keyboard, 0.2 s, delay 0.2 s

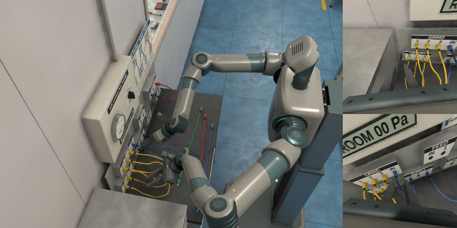R -196 1305 946, -70 70 12, 51 38 77, 30. L -157 1289 710, -71 71 -4, -5 0 100, 30. Base. Camera 1515, -3 75 66, 100 4 0

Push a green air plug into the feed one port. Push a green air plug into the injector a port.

R> d27 f4 w44 i1 e7 l2 L> d10 f2 w10 q8
